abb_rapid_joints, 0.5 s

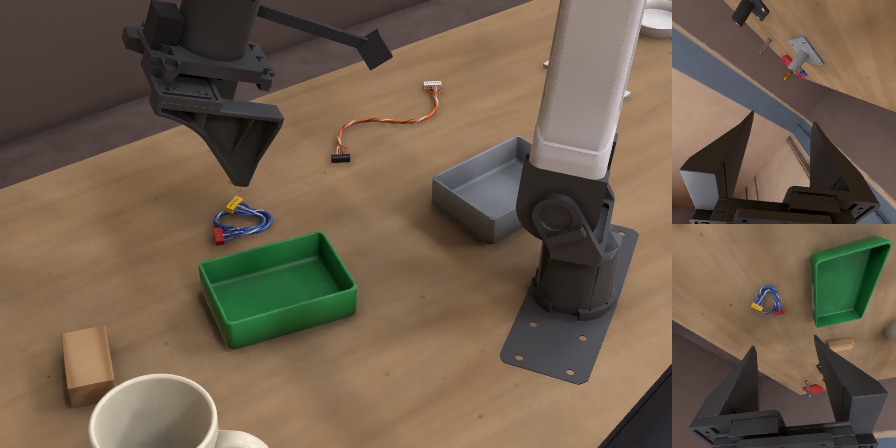R joints 6 -3 113 54 77 -36, 348 -258 95, 25 24 -94, -69 73 1, 75. L joints -22 -50 157 3 51 15, 327 281 152, 91 -32 -26, 17 87 -46, 75. Camera -40 401 624, 32 -71 -63, -92 -40 -1
T_ROB_R: MoveAbsJ [5.9,-3.1,113.1,53.7,77.5,-35.6], vmax, fine, tool0;
T_ROB_R: g_MoveTo 74.7;
T_ROB_L: MoveAbsJ [-21.7,-50.3,157.3,2.8,51.0,15.4], vmax, fine, tool0;
T_ROB_L: g_MoveTo 75.0;

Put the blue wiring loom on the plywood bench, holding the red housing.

T_ROB_R: MoveAbsJ [4.9,-4.6,111.6,57.3,77.1,-36.6], vmax, fine, tool0;
